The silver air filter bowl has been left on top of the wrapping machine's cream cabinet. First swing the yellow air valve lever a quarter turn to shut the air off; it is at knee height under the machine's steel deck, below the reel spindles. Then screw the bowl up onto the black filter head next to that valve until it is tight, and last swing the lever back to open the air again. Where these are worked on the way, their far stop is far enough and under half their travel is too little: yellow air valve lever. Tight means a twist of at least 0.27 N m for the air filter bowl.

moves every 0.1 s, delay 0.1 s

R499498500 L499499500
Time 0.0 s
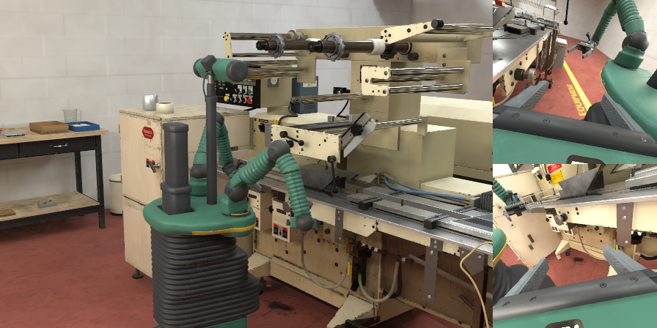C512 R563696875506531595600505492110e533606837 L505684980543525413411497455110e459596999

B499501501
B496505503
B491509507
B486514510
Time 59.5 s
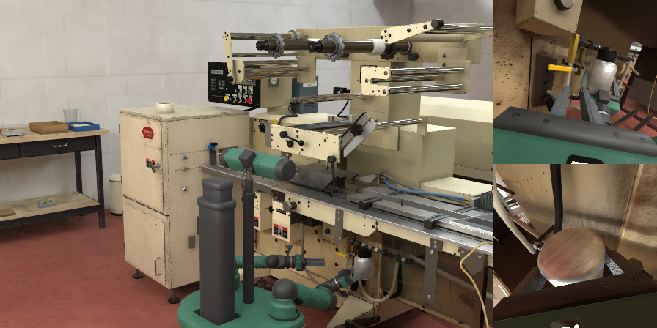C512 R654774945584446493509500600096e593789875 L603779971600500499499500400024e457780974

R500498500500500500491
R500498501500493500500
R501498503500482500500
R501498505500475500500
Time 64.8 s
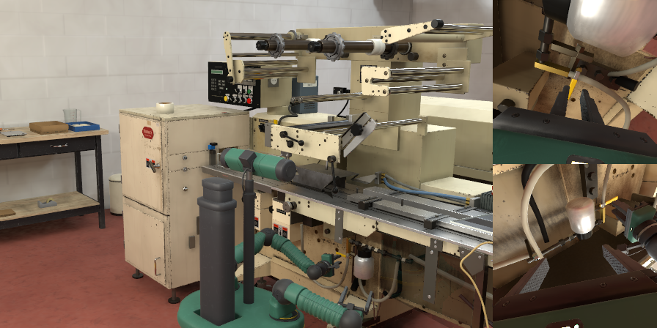C512 R634783893541450577412500547110e602767781 L623772969554503584503600495024e530740955

L511498516
L509499516
L508499515
L505499509
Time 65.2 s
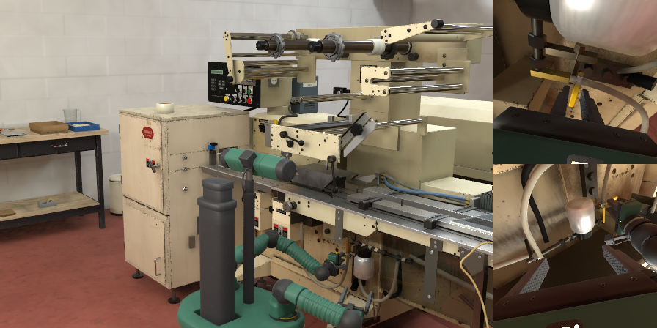C512 R634783893540450577412500547110e602767781 L628772976551500586500600500024e532741954

hold
hold
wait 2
L499498501
R499500500
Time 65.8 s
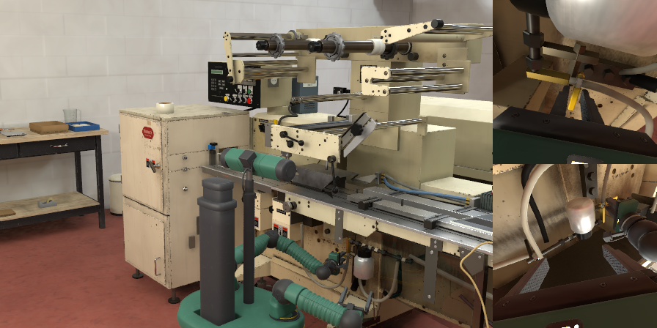C512 R634783893540450577412500547110e602767781 L629772977551500586500600500024e531741954

hold
R499499501
hold
hold
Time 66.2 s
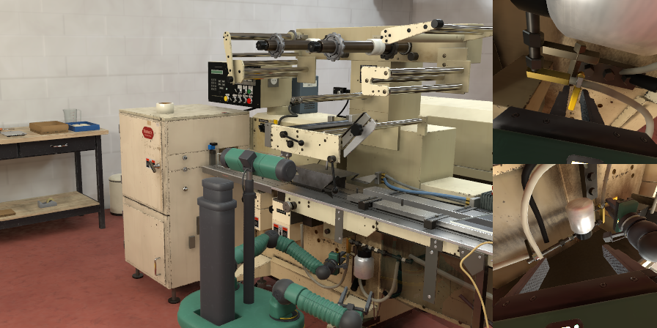C512 R633784894540450577412500547110e603768781 L629772977551500586500600500024e531741954

L499498500500500500476
hold
hold
hold
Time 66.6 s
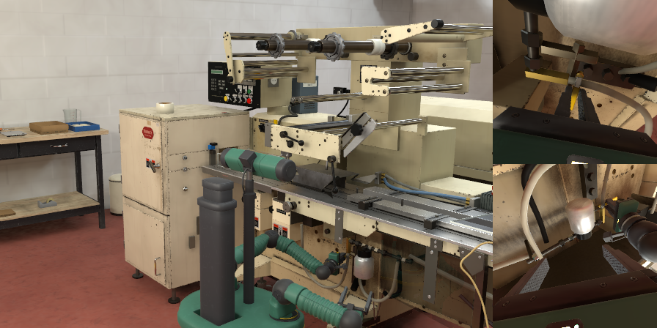C512 R633784894540450577412500547110e602768781 L629772977551501586500600500014e531741954

L499496500500500499500
L499498500495500495500
L499501500489500491500
L499503499483500486500
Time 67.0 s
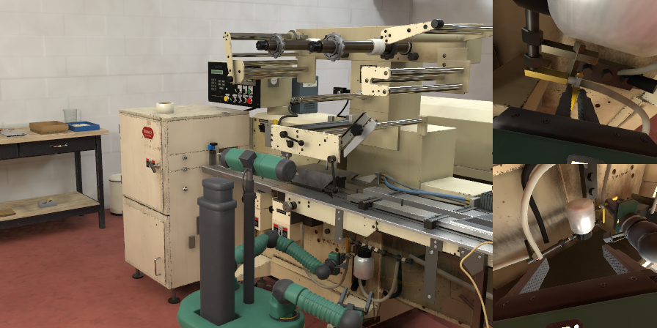C512 R633784894540450577412500547110e602768781 L629773977551504586505600492014e531741955

L500504499479500483500
L501505498477500482500
L501505497476500481500
L502505496475500480500e490517512
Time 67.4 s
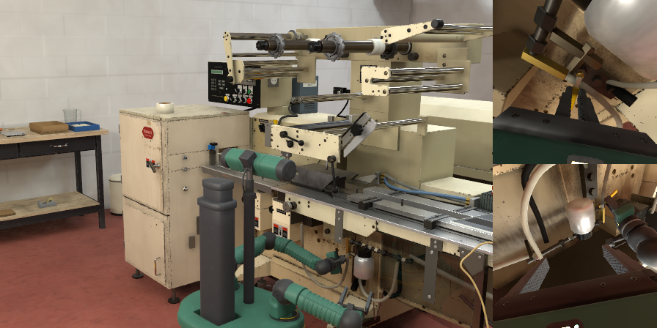C512 R633784894540450577412500547110e602768781 L630776977554518582528588462014e527745959

L503505495475500480500e488520513
L503504494475500480500
L504503494475500480500
L504502493475500480500
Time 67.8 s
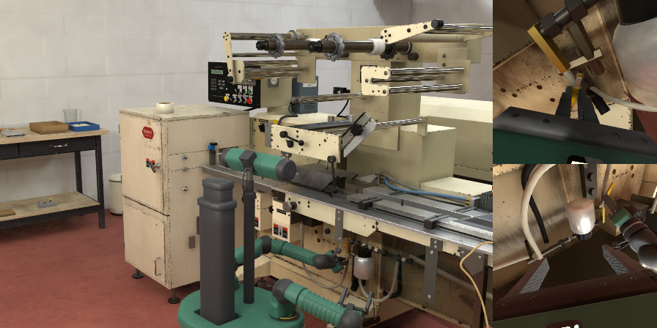C512 R633784894540450577412500547110e602768781 L631780974560531574549559435014e523753964

L505501493475500480500
L505500493476500481500
L505499493477500482500
L505498493479500482500
